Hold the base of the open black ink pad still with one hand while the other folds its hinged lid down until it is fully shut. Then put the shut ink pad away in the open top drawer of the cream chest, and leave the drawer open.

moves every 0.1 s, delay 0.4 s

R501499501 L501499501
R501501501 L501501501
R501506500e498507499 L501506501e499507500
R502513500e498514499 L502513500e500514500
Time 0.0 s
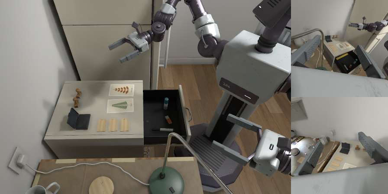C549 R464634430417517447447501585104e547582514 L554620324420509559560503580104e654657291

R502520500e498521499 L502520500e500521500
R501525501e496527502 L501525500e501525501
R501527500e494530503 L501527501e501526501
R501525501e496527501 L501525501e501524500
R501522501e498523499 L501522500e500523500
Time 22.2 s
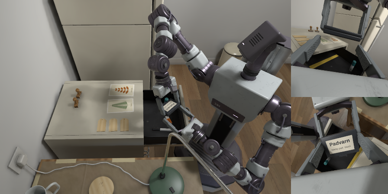C549 R530685393529591471429500429094e519615480 L535691387430487571571500570104e630740324

R490532542504482506500
R489532543505481507500
R489532542504481507500
R490534541504482507500e493516510
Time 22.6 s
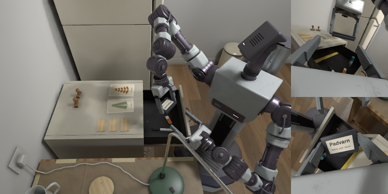C549 R527694404528594478442498418094e518618484 L540692383431486571571500570104e636740322

R491537538504484506500
R493541529503488505500
R496545517502492503500
R498546507
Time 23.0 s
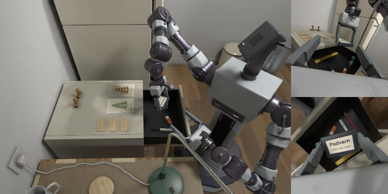C549 R523708421524597489465498406094e517623489 L540692383431486571571500570104e636740322

R500547502
R501547500
R501547500
R501542500
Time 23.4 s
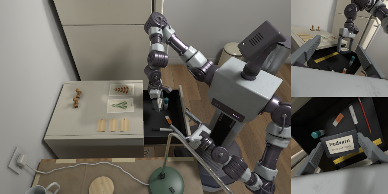C549 R520725429521598495477500403094e511631489 L539692383431486571571500570104e636740322

R501536500 L502499500
R501527500
R501519500
R500512500
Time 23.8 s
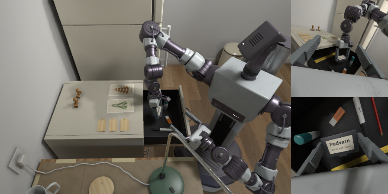C549 R520744429521598495477500403094e503640483 L539692383431487571571500570104e636740322

R501510500
R501507500
R501504500
hold
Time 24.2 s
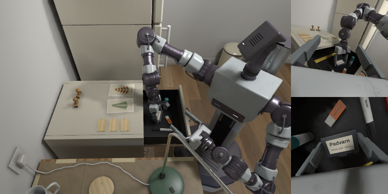C549 R520753429521598495477500403094e500645480 L540692383431486571571500570104e636740322

hold
hold
R501500500500500501510
hold
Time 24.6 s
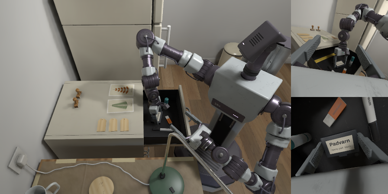C549 R520755429521598495477500403094e499646479 L540692383431486571571500570104e636740322

hold
hold
R501495500
R501488500
R501478500
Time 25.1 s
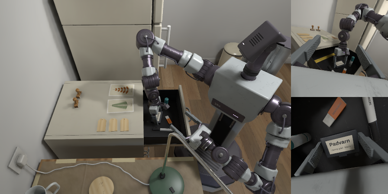C549 R520756429520598495477500403104e499646479 L539692383431486571571500570104e636740322

R501469500
R501460501
R501452501
R501447500
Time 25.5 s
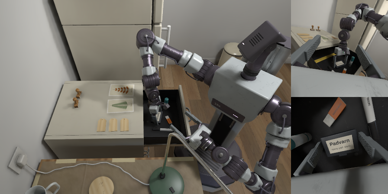C549 R520753429520598495477500403104e500644480 L539692383431486571571500570104e636740322

R501445500
R501445500
R501446500
R502452500
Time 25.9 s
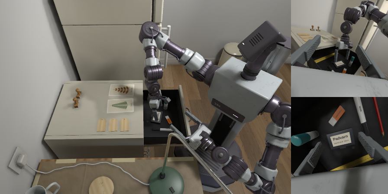C549 R520737429520598495477500403104e507635487 L540692383431486571571500570104e636740322

R502464500
R501477500e507492501
hold
R501497500
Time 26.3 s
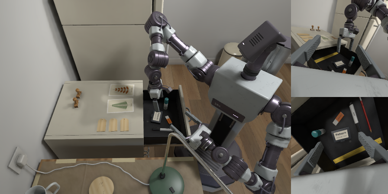C549 R520716429520598495477499403104e517625492 L540692383431486571571500570104e636740322

hold
hold
hold
hold
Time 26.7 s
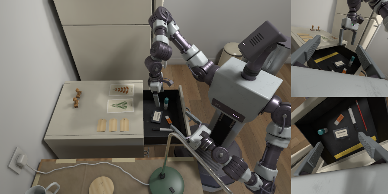C549 R520708429520598495477500403104e519623493 L540692383431486571571500570104e636740322

hold
hold
hold
hold
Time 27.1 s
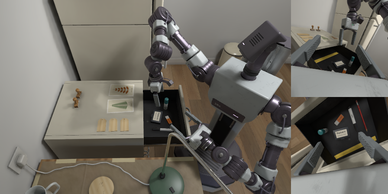C549 R520708429520598495477500403104e519623492 L540692383431486571571500570104e636740322

hold
hold
hold
hold
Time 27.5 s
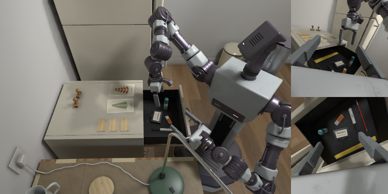C549 R520708429520598495477500403104e519623492 L540692383431486571571500570104e636740322

done
